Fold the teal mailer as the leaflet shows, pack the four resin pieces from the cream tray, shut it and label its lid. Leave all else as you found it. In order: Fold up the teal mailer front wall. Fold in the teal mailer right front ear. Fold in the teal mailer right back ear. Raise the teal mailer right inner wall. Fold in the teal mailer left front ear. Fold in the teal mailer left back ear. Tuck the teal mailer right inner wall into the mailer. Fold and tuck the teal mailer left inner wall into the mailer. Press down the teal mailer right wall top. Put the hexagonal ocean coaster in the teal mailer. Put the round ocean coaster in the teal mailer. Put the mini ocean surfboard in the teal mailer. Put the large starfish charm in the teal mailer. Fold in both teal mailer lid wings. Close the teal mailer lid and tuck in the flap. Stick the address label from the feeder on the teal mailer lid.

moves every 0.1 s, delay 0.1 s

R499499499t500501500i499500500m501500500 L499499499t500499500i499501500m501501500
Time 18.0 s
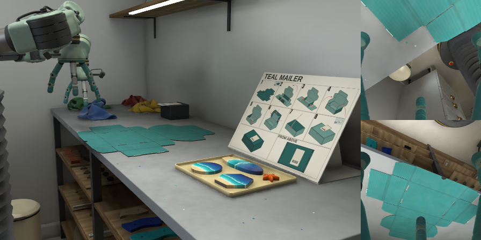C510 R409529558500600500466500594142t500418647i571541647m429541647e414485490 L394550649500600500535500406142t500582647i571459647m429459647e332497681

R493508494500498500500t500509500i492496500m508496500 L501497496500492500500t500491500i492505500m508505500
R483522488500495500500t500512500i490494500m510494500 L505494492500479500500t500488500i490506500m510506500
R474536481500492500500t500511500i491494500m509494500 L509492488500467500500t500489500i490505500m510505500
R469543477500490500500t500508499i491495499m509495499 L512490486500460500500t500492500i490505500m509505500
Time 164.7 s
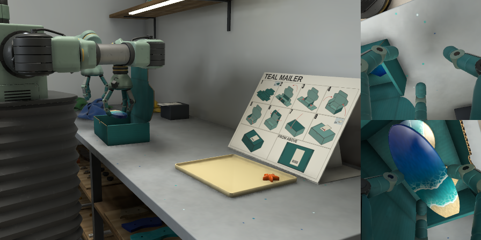C510 R440560612500600499420501559062t500466646i542524646m471518646e473502549 L403545657501600500439500579071t500544647i538478647m463478647e334501660

R499548500
R500535499
R500524498
hold
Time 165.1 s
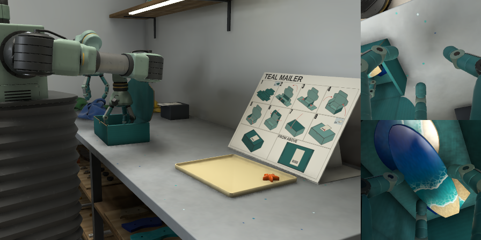C510 R440574612500600500420500559062t500466646i542524646m471518646e472511549 L403545657501600500439500579071t500544647i538478647m463478647e334501660

R499505498
hold
hold
Rt500502500i492495499m503501500
Rt500499500i500500501m501500500
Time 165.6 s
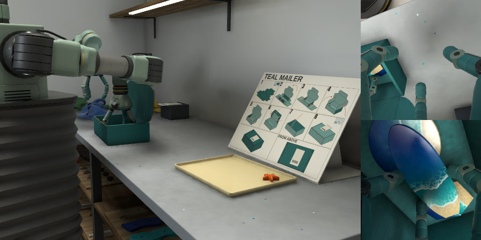C510 R440575612500600500420500559062t500466646i542524646m471518646e472512549 L403545657501600500439500579071t500544647i538478647m463478647e334501660

Rt500498500i501501500m499501500
Rt500497500i502501500m498502500
Rt500496500i502501500m496503500
Rt500496500i503501500m496503500
R500499499m496503500
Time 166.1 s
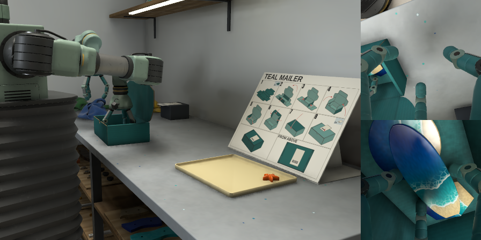C510 R440576612500600500420500559068t500463646i545525647m469519646e472512549 L403545657501600500439500579071t500544647i538478647m463478647e334501660

Rt500499500i500500499
R500495499i497499500
R500487498i495498500m498501500
R500472498t500498500i494497500m497501500
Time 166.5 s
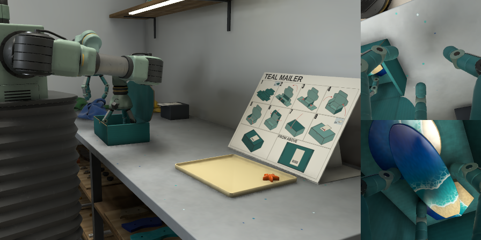C510 R440575612500600500420500559072t500460646i545525646m465521646e472512549 L403545657501600500439500579071t500544647i538478647m463478647e334501660

R500453498t500496500
R503442490t500503501i494497500m503497501
R508441476t500504501i491495500m503498501
R513452458i496498500m503498501
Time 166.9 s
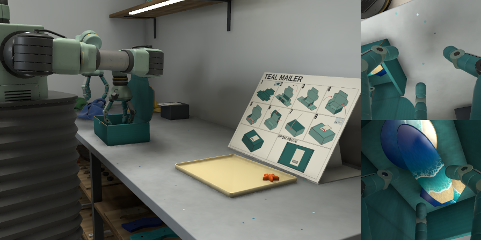C510 R441561611500600500420500559068t500460646i539522646m464521646e474501548 L403545657501600500439500579071t500544647i538478647m463478647e334501660

R519469443t500502500i496498500m503498500
R522482434t500502500i498499500
R524491430499499500500t500506499i493496499m507496499
R524495430t500502500i498499500m502499500
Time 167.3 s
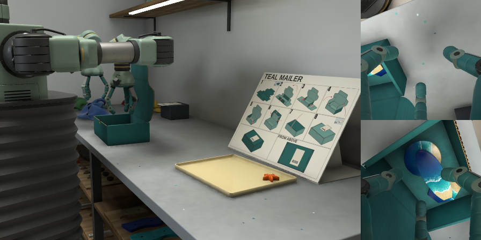C510 R447551594500600501420500559059t500463647i534520646m468519646e485497532 L403545657501600500439500579071t500544647i538478647m463478647e334501660

R524496430t500499500m499500500
R527496431499499501500
R532497433
R538498437500498500500t500499500
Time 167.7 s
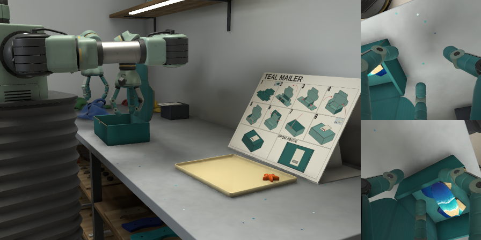C510 R454550575500600500419500559056t500464646i531518646m469518646e492496517 L403545657501600500439500579071t500544647i538478647m463478647e334501660

R544499441
R549499446
R553499449499499500500
R556499452
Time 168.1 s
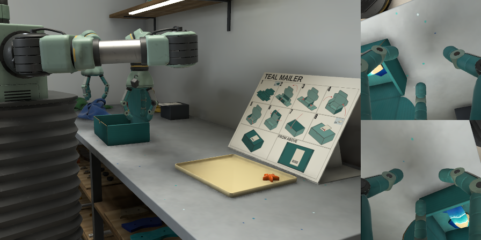C510 R467550556500600501418500557058t500463646i532519646m468518646e497496492 L403545657501600500439500579071t500544647i538478647m463478647e334501660

R557499453499499500500
R557500453
R556499453500499500500
R556499453
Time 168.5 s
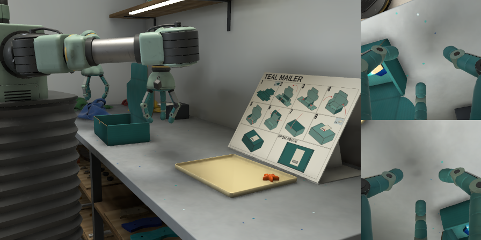C510 R485550541500600500417500556058t500463646i532519646m468518646e496495471 L403545657501600500439500579071t500544647i538478647m463478647e334501660

R556499453500499499500
R556500453
R556500453499498499500
R556500453
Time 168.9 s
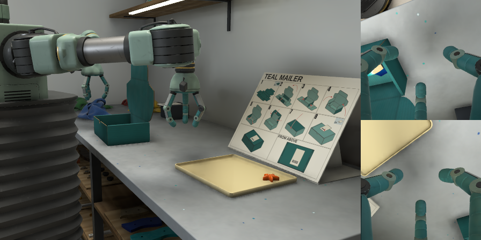C510 R504550526500600500417499555058t500463646i532519646m468518646e492495456 L403545657501600500439500579071t500544647i538478647m463478647e334501660

R556499453
R556499453500499499500
R556499453500499499500
R556499454
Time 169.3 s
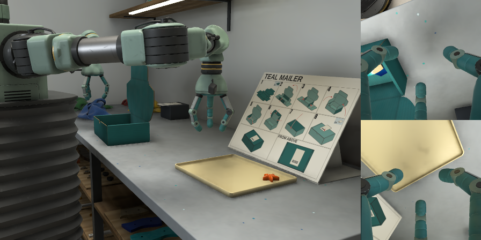C510 R524551509499600500416499554058t500463646i532519646m468518646e488495448 L404545657500600500439500579071t500544647i538478647m463478647e334501660

R556500454500499499500
R555503454
R554508454500498499500
R549519456
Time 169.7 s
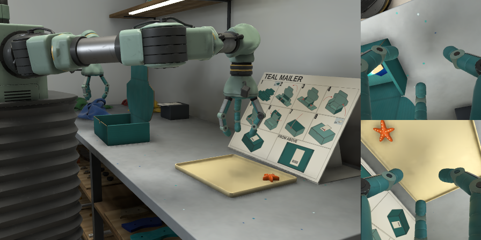C510 R543552495499600501415499553058t500463646i532519646m468518646e489495449 L404545657501600500439500579071t500544647i538478647m463478647e334501660

R541534461
R529537470
R516527482499500499500
hold
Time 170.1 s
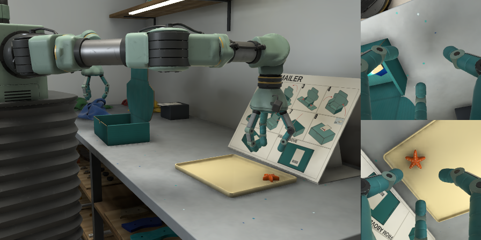C510 R555560483499600501415499552058t500463646i532519646m468518646e491498454 L404545657500600500439500579071t500544647i538478647m463478647e334501660

hold
hold
hold
R498502501500490500500
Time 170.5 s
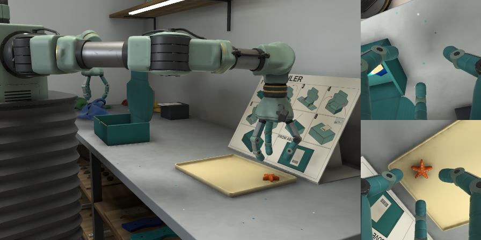C510 R557563481500600500415500552058t500463646i532519646m468518646e491500455 L403545657500600500439500579071t500544647i538478647m463478647e334501660

R497505502500481500500
R496508503500472500500
R496511503500471500500
R497520502500478500500
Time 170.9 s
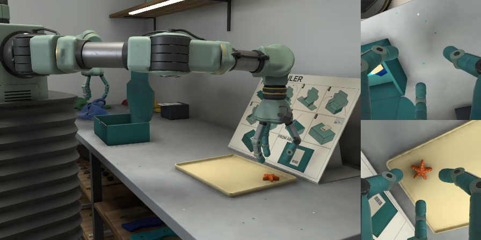C510 R557566482500600500406500534058t500463646i532519646m468518646e491500455 L404545657500600500439500579071t500544647i538478647m463478647e334501660

R497530501
R498532501
R499528500t500504500i497498500m503498500
R499516500i496498500m504498500
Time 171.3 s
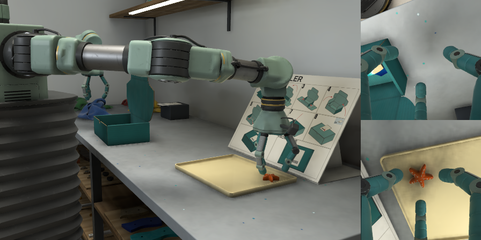C510 R556573482499600500402499520058t500463646i532519646m468518646e492504456 L404545657500600500439500579071t500544647i538478647m463478647e334501660

Rt500505500i496498500
R498501500t500505500i496498500m504498500
Ri496498500m504498500
Rt500504500i496498500
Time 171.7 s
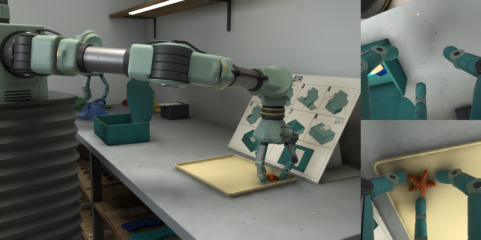C510 R557578482500600500402500520048t500469646i528516646m472516646e492506457 L404545657500600500439500579071t500544647i538478647m463478647e334501660

Rt500504500i496498500m504498500
Rt500504500i497498500
Rt500504500i497498500m503498500
Rt500504500i497498500m503498500
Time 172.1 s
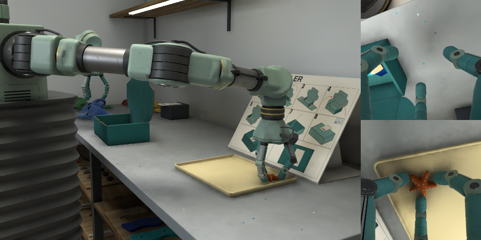C510 R557578482500600500402500520038t500474646i524514646m476514646e492506457 L403545657500600500439500579071t500544647i538478647m463478647e334501660

Rt500504500i497498500m503498500
Rt500504500i497498500m503498500
Rt500504500i497498500m503498500
Rt500504500i497498500m503498500
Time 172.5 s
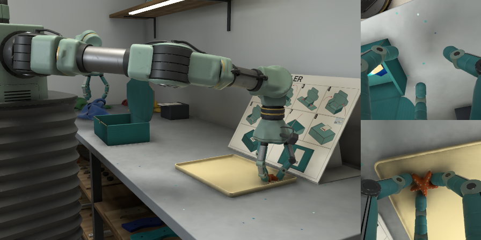C510 R557578482500600500402500520031t500478646i521512646m479512646e492506457 L403545657500600500439500579071t500544647i538478647m463478647e334501660

Rt500504500i501500500m503498500
Rt500501500i499499500m501500500
Rt500503499i494497498m505498498
Rt500506497i489494495m509495496
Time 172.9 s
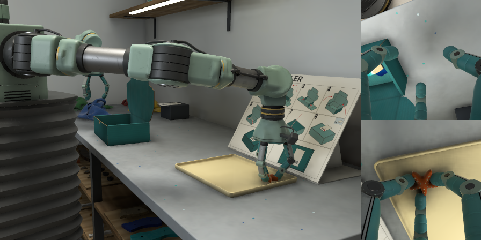C510 R557578482500600500402500520027t500481646i521512646m481511646e492506457 L403545657500600500439500579071t500544647i538478647m463478647e334501660

R498499499t500508496i487493494m512494495
R498493500m511496495
R498483500m509499497
R498466500i488492495m506502499
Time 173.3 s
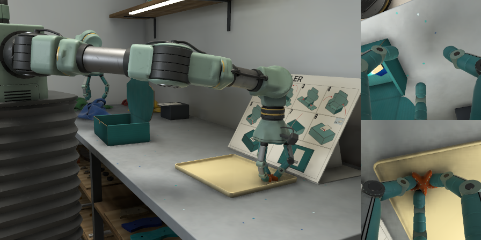C510 R556577482500600500402500520019t500484645i519512646m487505643e492505456 L404545657500600500439500579071t500544647i538478647m463478647e334501660

R498454500t500505498i488491494m503505500
R498460500i488490494
Rt500505498i488492495m505500498
R498490500
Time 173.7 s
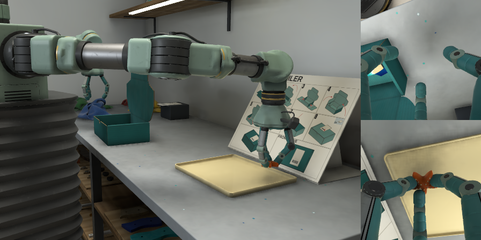C510 R556567482500600500402500520018t500485644i519512646m488504643e491501455 L404545657500600500439500579071t500544647i538478647m463478647e334501660

hold
hold
hold
R488481509i490493495
